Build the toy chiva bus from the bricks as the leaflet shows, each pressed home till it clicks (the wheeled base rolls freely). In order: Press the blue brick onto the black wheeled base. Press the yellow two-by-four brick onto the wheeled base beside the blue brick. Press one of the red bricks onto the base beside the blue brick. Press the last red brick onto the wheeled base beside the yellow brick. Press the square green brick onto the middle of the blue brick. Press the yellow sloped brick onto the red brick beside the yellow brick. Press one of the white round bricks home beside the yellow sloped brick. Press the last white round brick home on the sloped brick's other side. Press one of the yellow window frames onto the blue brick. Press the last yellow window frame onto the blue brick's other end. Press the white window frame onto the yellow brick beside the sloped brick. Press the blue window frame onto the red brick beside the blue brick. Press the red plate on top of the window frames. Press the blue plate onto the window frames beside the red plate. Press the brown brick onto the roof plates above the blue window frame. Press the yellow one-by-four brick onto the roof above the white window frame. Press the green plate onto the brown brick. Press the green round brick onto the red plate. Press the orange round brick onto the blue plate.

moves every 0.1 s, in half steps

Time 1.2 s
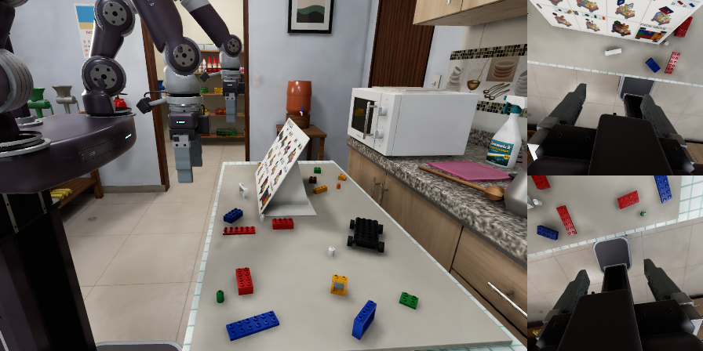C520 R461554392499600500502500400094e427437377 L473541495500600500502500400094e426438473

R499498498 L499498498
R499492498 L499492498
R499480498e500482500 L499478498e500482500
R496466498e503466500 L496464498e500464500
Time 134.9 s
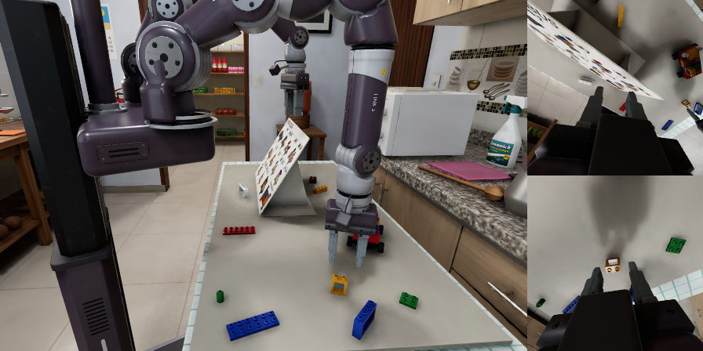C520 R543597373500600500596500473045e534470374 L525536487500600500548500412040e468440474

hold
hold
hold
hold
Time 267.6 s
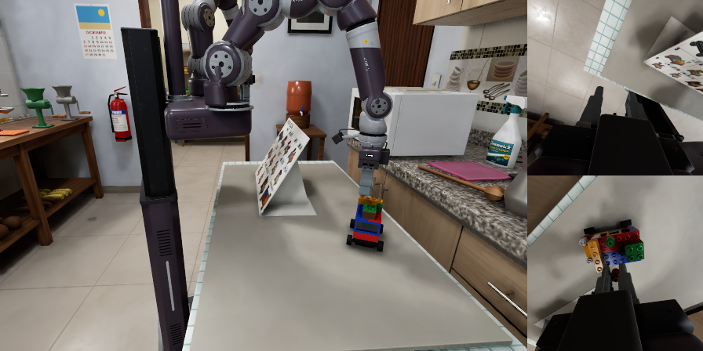C520 R569579423500600500462500408015e540458429 L479536589500600500532500405040e456426549

R499514498
R498526501
R498532501
R498528501
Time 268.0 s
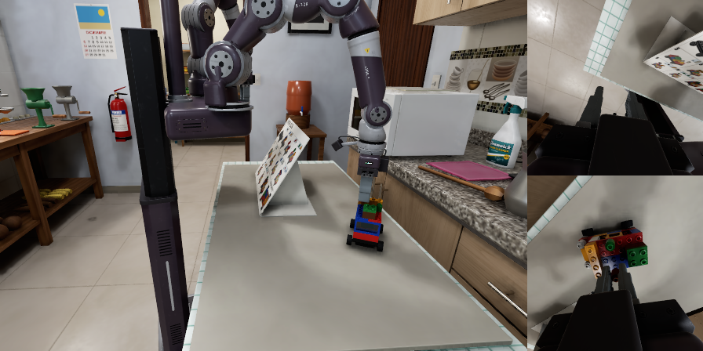C520 R569585423500600500462500408015e542462429 L479536589500600500532500405040e456426549

R497522500
R497514500
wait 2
R497498500
hold
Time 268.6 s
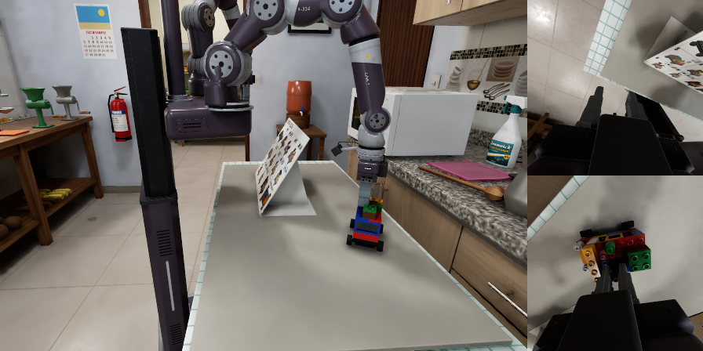C520 R569587423500600500462500408015e543465429 L479536589500600500532500405040e456426549

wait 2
R497500500
R496502501
R497504500
R497504500
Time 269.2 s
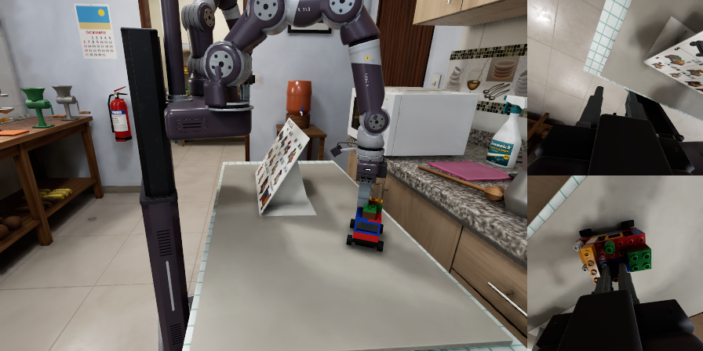C520 R569588423500600500462500408015e543466429 L479536589500600500532500405040e456426549

hold
R498504501
hold
R499504498
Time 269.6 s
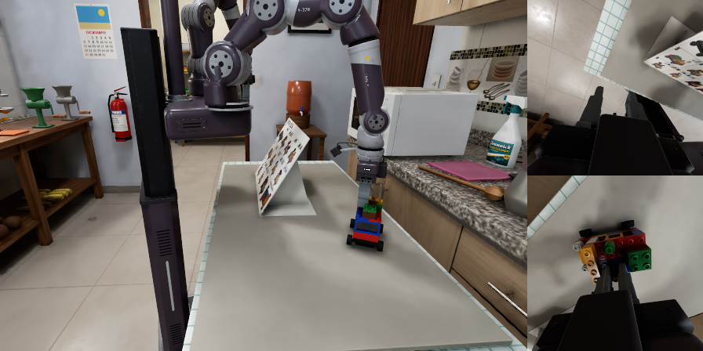C520 R569588424500600500462500408015e543466429 L479536589500600500532500405040e456426549

hold
hold
hold
R499498498
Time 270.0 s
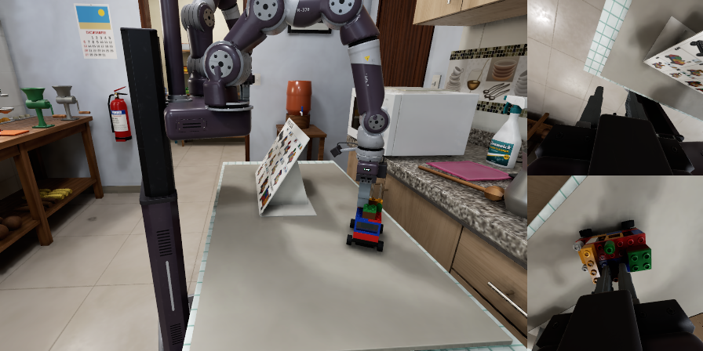C520 R569588424500600500462500407015e543466429 L479536589500600500532500405040e456427549

R497494500
hold
hold
hold
hold
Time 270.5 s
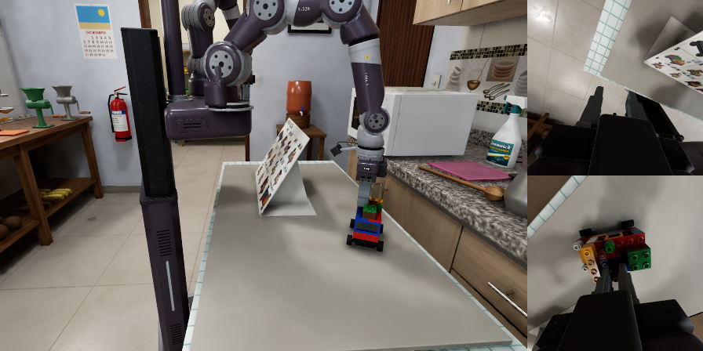C520 R569587424500600500462500408015e543465429 L479536589500600500532500405040e456426549

hold
R500498500
hold
R500500500
R497502500
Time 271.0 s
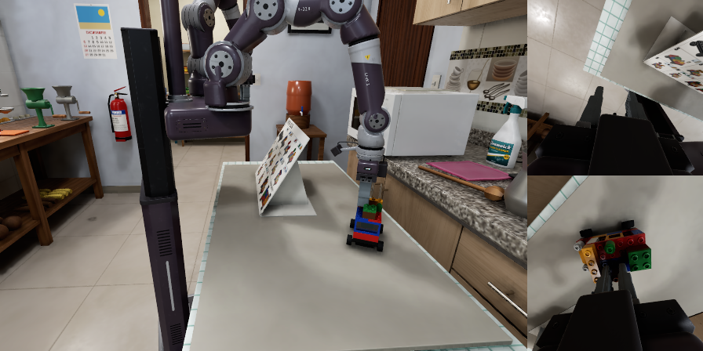C520 R569588424500600500462500408015e543465429 L479536589500600500532500405040e456426549

R497504500
R497504500
hold
hold
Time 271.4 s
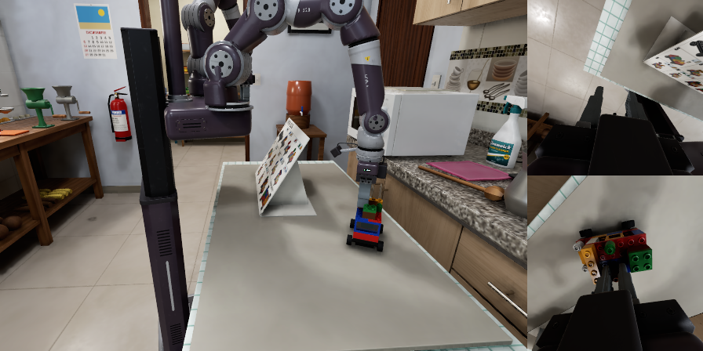C520 R569588424500600500462500408015e543466429 L479536589500600500532500405040e456426549

R499504498
R499506498
R498508501
R498510501
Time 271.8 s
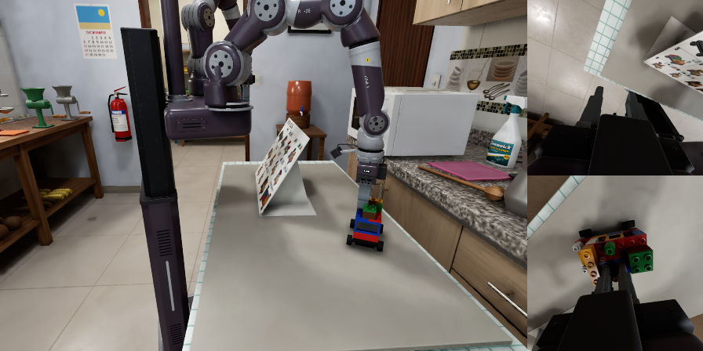C520 R569589424500600500462500408015e544467429 L479536589500600500532500405040e456426549

R499510498
R499514498
hold
hold
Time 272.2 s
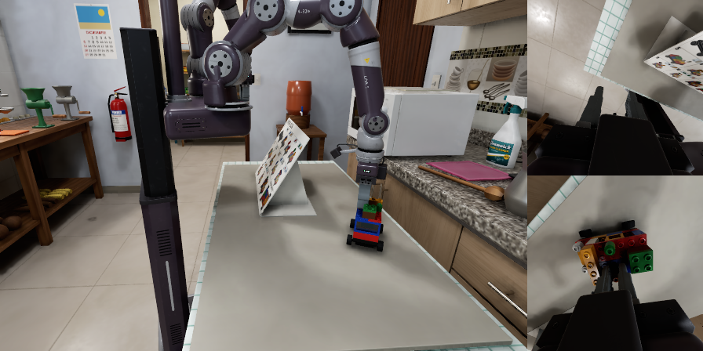C520 R569589424500600500462500408015e544467429 L479536589500600500532500405040e456426549

hold
R499508498
R499502498
R499500498
R499498498500500500510
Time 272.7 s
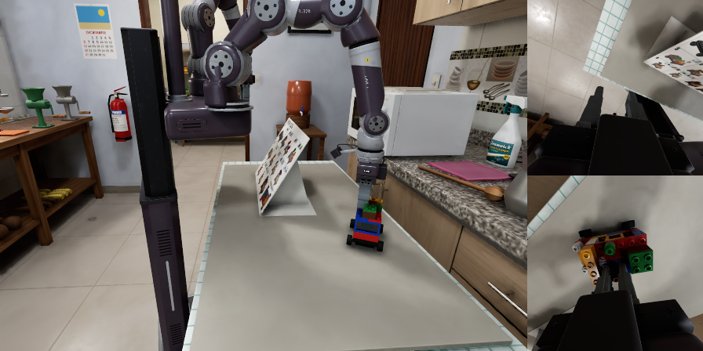C520 R569589424500600500462500408015e543467429 L479536589500600500532500405040e456427549

R497498500500500500507
R497498500
hold
hold
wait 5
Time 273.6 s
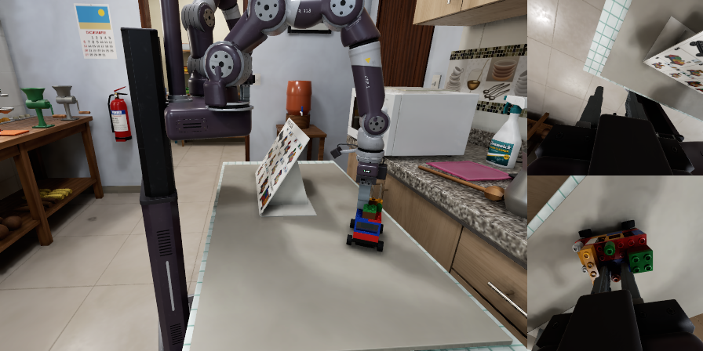C520 R569589424500600500462500408022e543467429 L479536589500600500532500405040e456426549

R497470503 L497500500500500500540
R495442504 L497500500500500500540
R481420514 L497498500500500500540
R464412529500500500540
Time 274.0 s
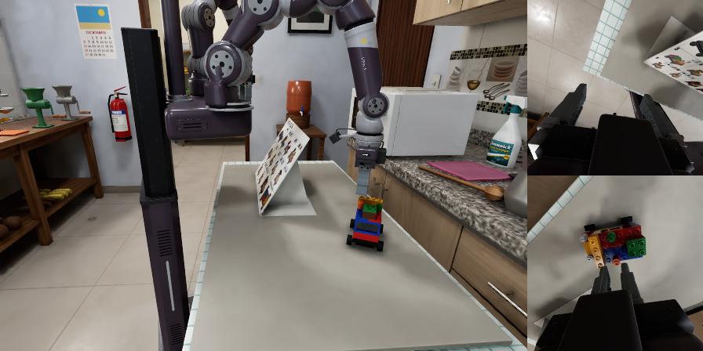C520 R568579425500600500462500408022e539458430 L480536589500600500532500405093e456426549

R446422547500500500540
R430440560501500502540e455434539 Le500502500
R423452567501500502534
R424458565
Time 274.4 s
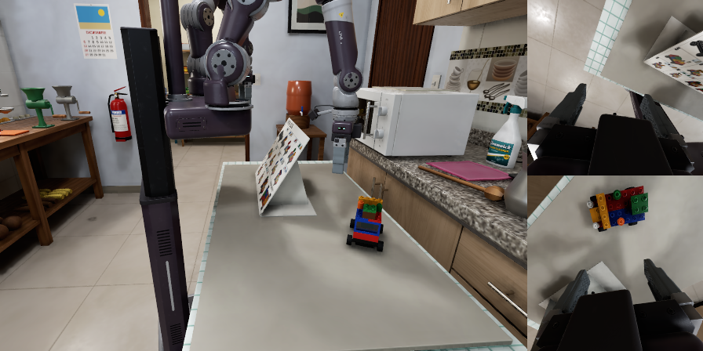C520 R553564438501600500462500408094e528443438 L479536589500600500532500405094e456427549

R435466553 L497500500
R452474539
R473486521
hold
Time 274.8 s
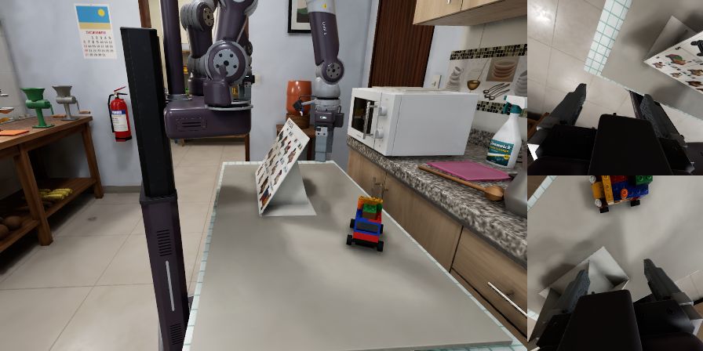C520 R544559445501600500462500408094e520436444 L479536589500600500532500405094e456427549

hold
hold
hold
hold
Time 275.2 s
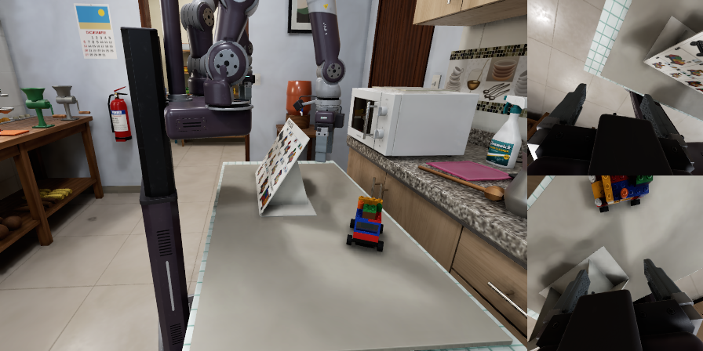C520 R544560445500600500462500407094e520436444 L479536589500600500532500405094e456427549

hold
L497500500
hold
hold
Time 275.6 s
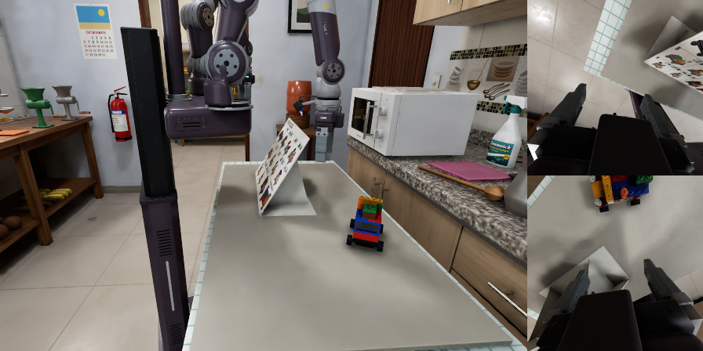C520 R544559445500600500462500408094e520436444 L479536589500600500532500405094e456427549

hold
hold
hold
hold
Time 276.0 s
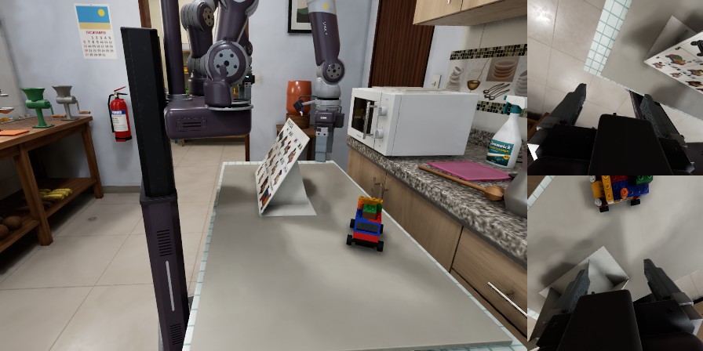C520 R544560445500600500462500408094e520436444 L479536589500600500532500405094e456427549

done
